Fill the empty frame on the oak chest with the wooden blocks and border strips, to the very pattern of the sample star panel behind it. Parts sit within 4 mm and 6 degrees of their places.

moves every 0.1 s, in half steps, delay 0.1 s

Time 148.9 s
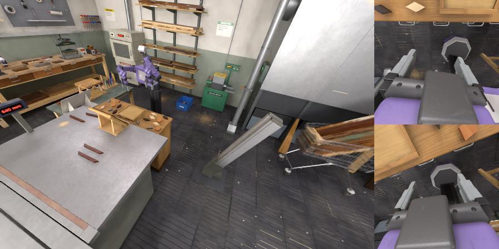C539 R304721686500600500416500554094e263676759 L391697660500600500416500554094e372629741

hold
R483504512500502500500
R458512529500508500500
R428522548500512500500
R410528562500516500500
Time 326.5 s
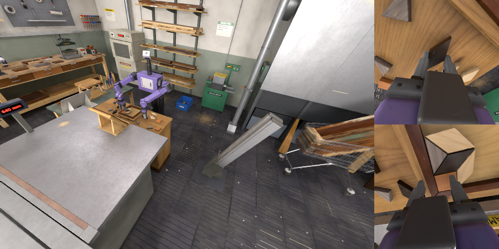C539 R307762622500600500590500457059e270715697 L385764594499600500505500600037e451674633

R416504613500520500500e426512616 L377478538500580500500e417512486
R421504610502520500500e436506616 L375492537500582500500e409522486
R425506605502520500500e448498613 L374496537500582502500e405524491
R431508594502518500500 L378500536500578502500e404528495
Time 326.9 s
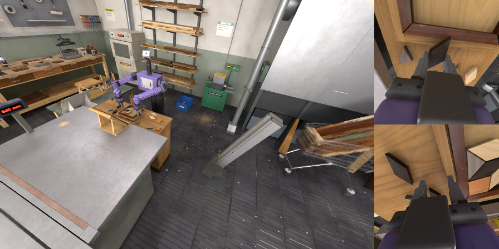C539 R293762640500600499585499447050e257717716 L364759600501600500550499587037e437675631

R441510580502514500500 L385500533500572502500e407526502
R456508561502510500500 L400502531500564502500e419528505
R469506544502508500500 L416504525500554502500e430526508
R484502525 L436506519500542502500e445524507
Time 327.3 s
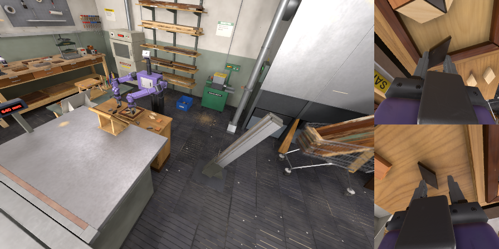C539 R283764654500600499580500440050e251715732 L344759606500600500582499557037e421679630

L453506513500530500500
L473506508500518500500
hold
R500500500
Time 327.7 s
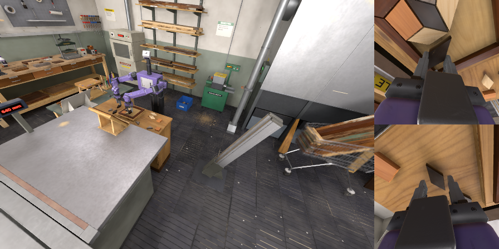C539 R280764658500600500578500438050e250715736 L335760609500600500592500539037e413683632

hold
hold
R500510500 L500506500
R500522502 L500514498
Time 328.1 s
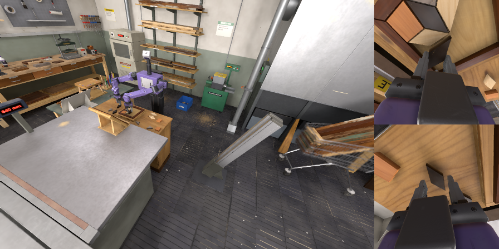C539 R280764658500600500578500438050e250715736 L335760609500600500593500538037e412683632

R500532502500498500500 L500520498
R500534500 L500522500
R500530500 L500522500
R500526500 L502522500
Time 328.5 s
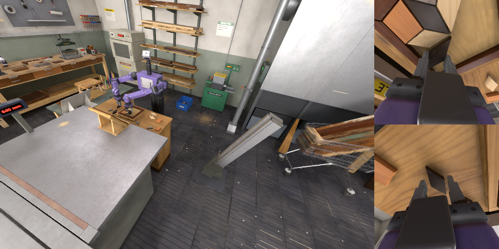C539 R280769658500600500579500439050e250716736 L335763609500600500593500538037e412684632

R500520500 L502520500
R500514500 L500518500
L500514500
L500510500
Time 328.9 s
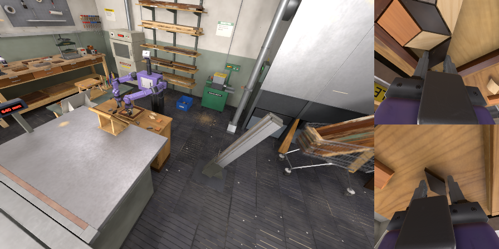C539 R280773658500600500579500439050e251717736 L335767609500600500593500538037e411686632

hold
hold
hold
R500500500500500500477 L500500500500500500510
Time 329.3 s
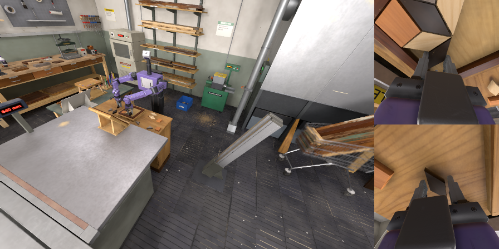C539 R280773658500600500579500439050e251718736 L335768609500600500593500538037e411687632

L500500500500500500506
hold
hold
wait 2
R500484500 L500486500
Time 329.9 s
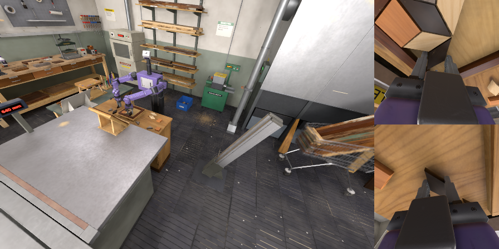C539 R280773658500600500579500439037e251718736 L335768609500600500593500538043e411687632

R504468499 L505472497
R527452490500496500500 L522466479500494500500e524486496
R554446482500492500500 L544470457500488500500e535492490
R584446469500486500500 L566480432500480500500
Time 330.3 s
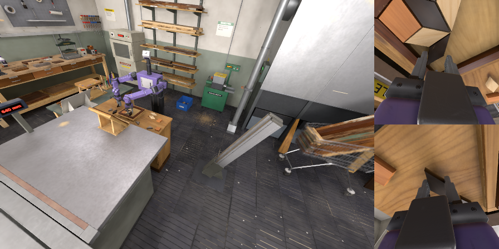C539 R282767657500600500580500439037e251716735 L336764607500600500592500539043e412685631

R600450461500484500500 L581490415500474500507
R613466458500484500500e535508408 L589498407500470500500
R618480457500484500500 L591500405500470500500
R622492456500484498500 L588502410500472500500
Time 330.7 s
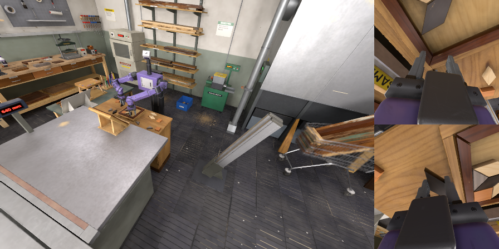C539 R299760651499600500585500447037e254716723 L350762593500600500585500553050e421684630

R622498456500482498500 L583504415500472500500e536514495
R618498457500484500500 L572508425500476500500e526516496
R611500459498484500500 L560510439500480500500e517516496
R597500466498486500500 L546510454498486500500e511512497
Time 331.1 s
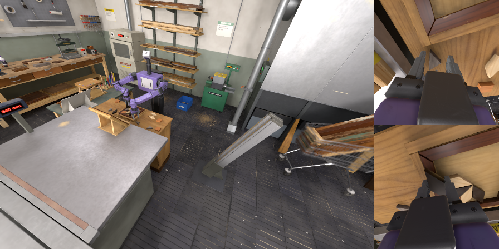C539 R319759643499600501589501455037e263717707 L363763579499600501576500565050e427686629

R581502473499488498500 L533508467498490500500e507510498
R561504480498492500500 L519504482498494500500e501508496
R543504484498494500500
R525504490
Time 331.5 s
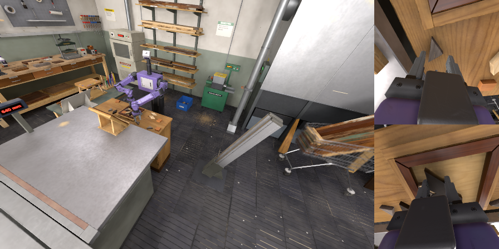C539 R333760639500600500592500461037e273718697 L369764574500600500572500569050e429688628

hold
hold
hold
R500506500 L500510500
R500512500 L502520500
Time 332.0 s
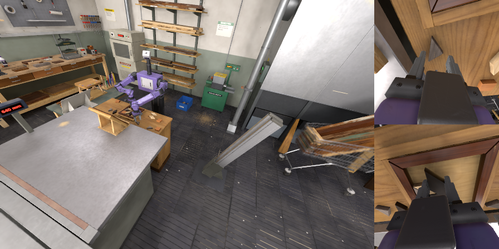C539 R335760638500600499593500462037e275718695 L369764574500600500572500570050e429688628

R500520500 L502530500
R500522500 L502532500
R500524500 L500530500
R500522500 L500524500
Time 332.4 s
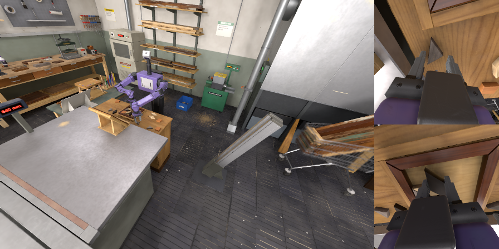C539 R335763637500600500593500462037e275720695 L369768574500600500572500570050e429690628

R500522500 L500518500
R500518500 L500512500
R500512500
R500508502
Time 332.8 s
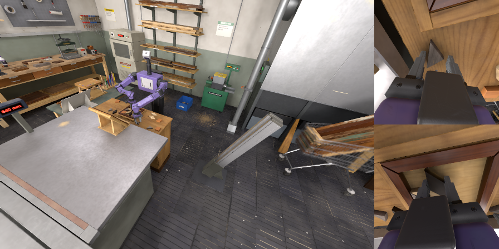C539 R335767637500600500593500462037e275722696 L369772574500600500572500570050e428691628

hold
hold
R500502500502500500510 L500500502500500500477
R500502500502500500506
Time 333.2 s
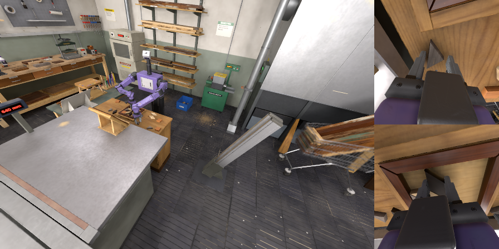C539 R335768637500600499593500462037e275722696 L369772573500600500572500570050e428692628

hold
hold
hold
hold
R500486500 L500484500
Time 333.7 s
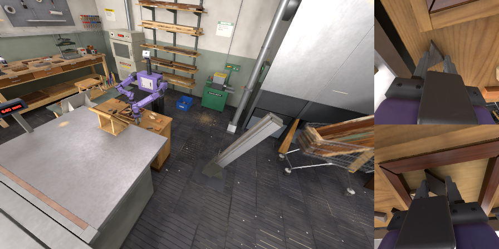C539 R335768637500600500593500462043e276722696 L369772574500600500572500570037e428692628

R497474503 L498466501
R475466519498496500500 L487444509500496500500
R447470538498494500500 L471432524500492500500
R416480558500490500500e429490569 L446436542500486500500e484466504
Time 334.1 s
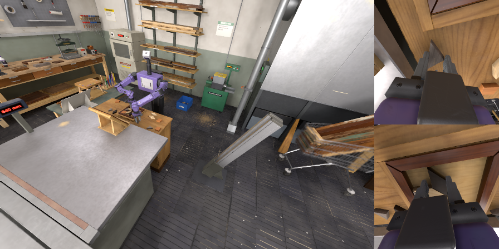C539 R333764639500600500593500463043e274720696 L368766574500600500571501571037e429689628

R398490570500488500523e423492588 L426450558500480498500e469472507
R388498578502486500500e421490604 L411472569502476499500
R386500579502486500500 L404488573502474500500
R386502579502486500500 L400496578500472500500
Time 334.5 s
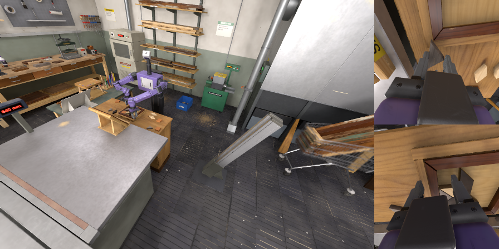C539 R316762650500600499595500470066e262719710 L356759584500600500562500578037e424684629

R386500579502486500500 L400498578500472500500
R385502581502486500500 L408500574500474500500
R386504579502486500500 L413500569500476502500e440498518
R386504579500486500500 L426500558500480502500
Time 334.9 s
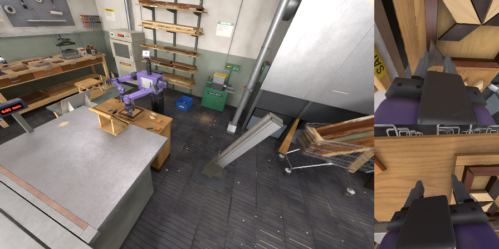C539 R297762663500600500597500478066e251714730 L339758596501600500549500587037e413681632

R388506578500486500500 L436502550500482502500
R391504576500486500500 L452506538500486500500
R397504574502486500500 L466506529500490500500
R408504564502488500500 L482506516
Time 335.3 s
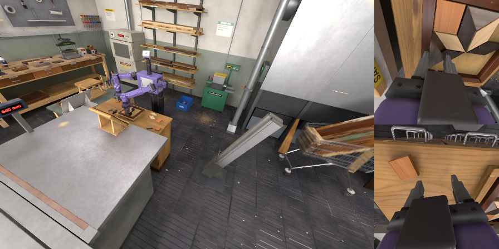C539 R278763676500600499599500486066e247705752 L329759605500600500540500592037e404681635

R423504553502490500500
R440502541
R458502529500496500500
R475500517
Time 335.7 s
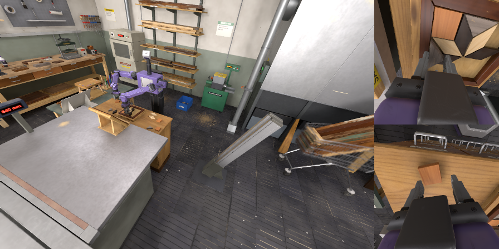C539 R265764685500600500600500491066e249697766 L327759606500600500539500592037e402681636

R488500507
hold
R500500500
hold
hold
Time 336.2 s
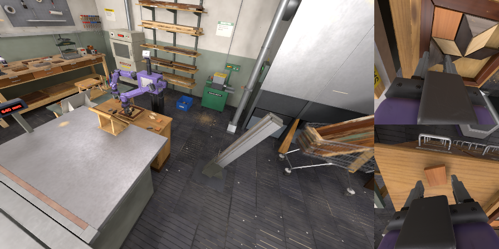C539 R262764687500600500600500492066e249696769 L327760606500600500539500592037e402681636

R500510500500498500500 L500506500
R498520500 L500512500
R499528498 L500518500
R499532498 L500520500
R500528500 L500522500
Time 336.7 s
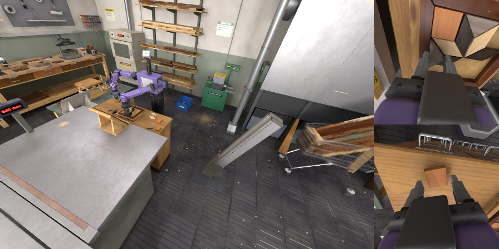C539 R262767687501600500600499493066e249696768 L327761606500600500539500592037e402682636

R500524500 L500520500
R500518500 L500516500
R500514500 L500512500
L500508500
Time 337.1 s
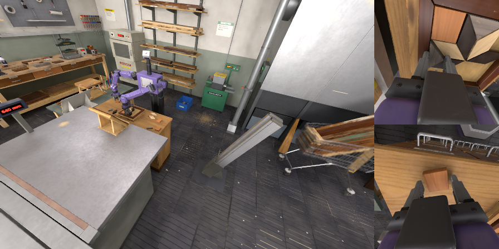C539 R262771686500600500600499493066e249697767 L327765606500600500539500592037e401684636

hold
hold
hold
R500498500500500500477 L502500500500500500510
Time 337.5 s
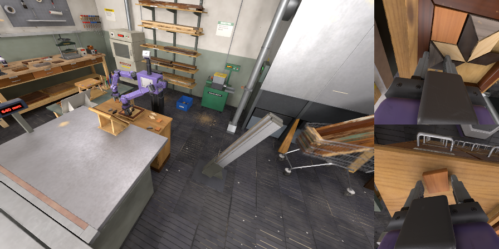C539 R262772686500600500600500493066e249698767 L327766606500600500539500592037e401684636

L500500500500500500506
hold
R500500500
hold
hold
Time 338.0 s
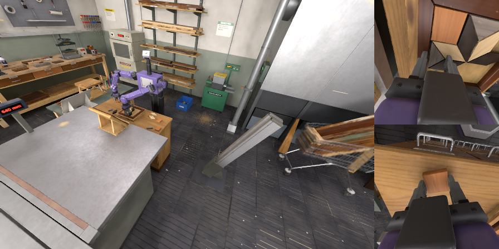C539 R262772686500600500600500493053e249698767 L327766606500600500539500592043e401684636

R502484500 L502486500
R507470498 L508474500
R530464480500504502500 L539474501500496500500e543472486
R559468463500508500500 L576484502500492500500e576466475
R587470441500512500500e489548427 L609494500500490500500e608460473
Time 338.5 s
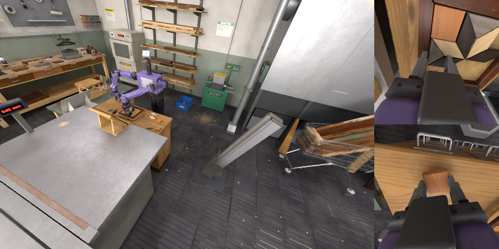C539 R263769686500600500600500493053e249697767 L328763606500600500538500592043e403682635

R604472431502516500500e492560407 L630500497500488500507e619460478
R613472427500516500500 L640502500502486500500e629464485
R613472427500518500500 L644500502502486500500e629468493
R613472427500518500500 L644500502502486499500e629474503
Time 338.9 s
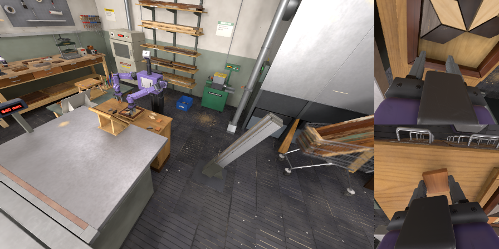C539 R279764675500600500599500484053e247706753 L348762606500600499532501595050e422675631

R613474425500518500500 L644502502500486498500e627482511
R613480425500516500500 L644506500500486498500
R613486425498516500500 L644508500500486498500
R610492428498516500500 L642508502502486499500
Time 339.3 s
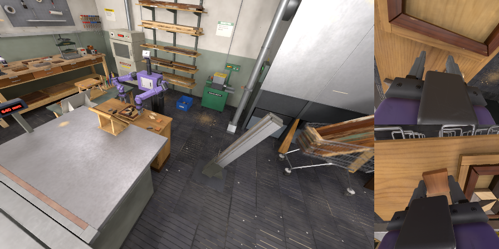C539 R298760662500600501597500474053e251713731 L372762606499600499524501597050e444672632

R606496431498516500500 L635508502502486499500e616512539
R593500439498514500500 L619508503502488499500e605518540
R578502449500510500500 L601508500500490498500e587522538
R559504461500508500500 L578506501500492498500
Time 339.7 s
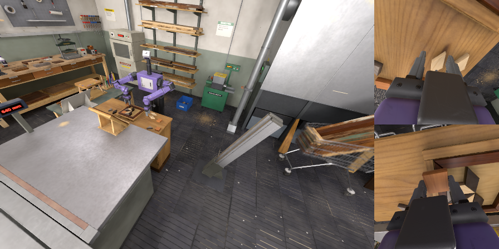C539 R316759651500600500594500465053e260717711 L395763607499600500516500599050e464673639

R542506473500506500500 L555504501
R524506485 L533502500
R510502492498502500500
hold
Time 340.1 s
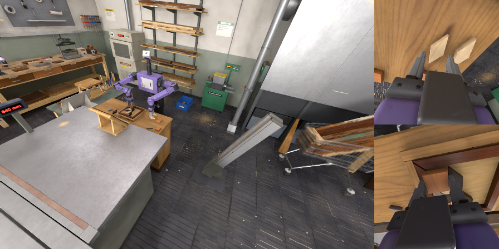C539 R325760645500600501592501462053e266718703 L406764607500600500513500599050e473675643

hold
hold
R500506502 L500510502
R500512502 L500520502500498500500
